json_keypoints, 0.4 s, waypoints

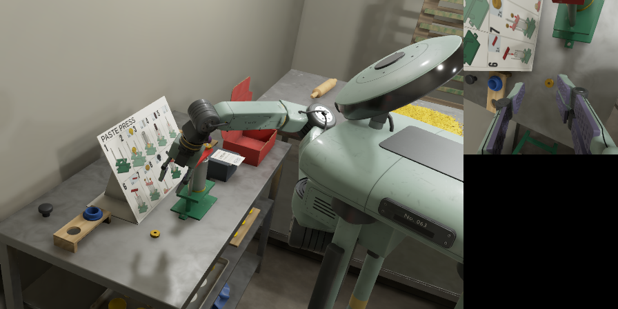R 656 70 970, 34 5 -94, -80 -51 -32, 48. Base. Camera -138 836 1654, 54 -70 -46, -74 -66 13
{"arm": {"points": [615.6, 63.9, 1082.9, 683.5, 87.3, 980.9, 629.1, 53.1, 959.4]}, "base": [0.0, 0.0, 0.000]}

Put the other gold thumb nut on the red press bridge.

{"arm": {"points": [663.6, 112.8, 953.1, 686.7, 138.7, 833.3, 642.2, 87.6, 832.9]}, "base": [0.1, -0.1, 0.000]}
